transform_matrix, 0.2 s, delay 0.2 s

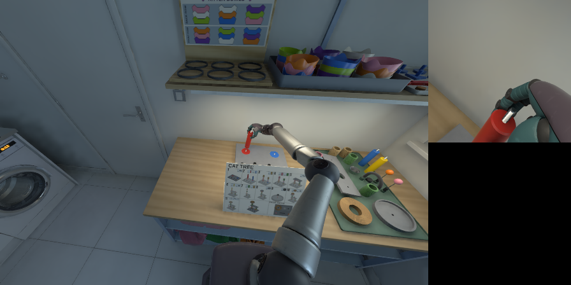R 828 -10 197, 17 28 -95, 93 28 25, 29, tips 15 25 124, 23 69 125, 6 68 125, -10 43 56, -22 42 50. Base. Camera 26 162 861, 72 8 -69, 11 -99 0
matrix: -0.338 0.926 0.170 0.828 0.918 0.285 0.277 -0.010 0.208 0.250 -0.946 0.197; gripper: 0.029; thumb: 0.015 0.025 0.124; index: 0.023 0.069 0.125; middle: 0.006 0.068 0.125; ring: -0.010 0.043 0.056; little: -0.022 0.042 0.050
base: 0.000 0.000 0.000

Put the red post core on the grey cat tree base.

matrix: -0.335 0.926 0.172 0.829 0.919 0.281 0.278 -0.013 0.209 0.251 -0.945 0.179; gripper: 0.014; thumb: 0.018 0.055 0.113; index: 0.022 0.055 0.121; middle: 0.006 0.055 0.120; ring: -0.011 0.043 0.056
